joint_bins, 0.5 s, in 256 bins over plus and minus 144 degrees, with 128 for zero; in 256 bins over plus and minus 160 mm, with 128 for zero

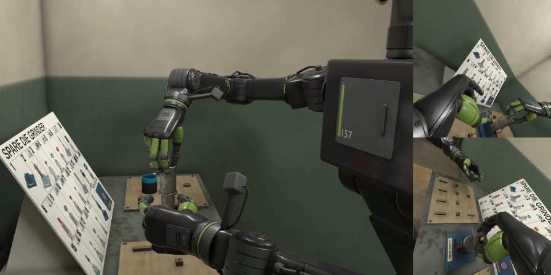R joints 69 75 -64 117 91 -62 -4, 434 -266 155, -1 -1 -100, 72 70 -1, 31, tips 15 23 124, 25 68 125, 6 70 125, -10 43 56, -22 42 51. L joints 38 34 -52 97 123 -18 17, 498 -26 162, -18 -98 0, -98 18 0, 25, tips 15 -19 124, 15 -74 125, 7 -43 74, -10 -40 66, -21 -39 59. Torso joints 441. Base. Camera 651 617 415, -33 -92 -20, -94 33 2

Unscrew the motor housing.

129 114 130 107 148 102 73 43 127 126 129 128 130 128 128 129 128 128 128 128 128 128 128 128 128 128 128 128 128 128 65 128 128 128 128 128 128 128 128 128 128 128 128 128 128 128 130 128 128 128
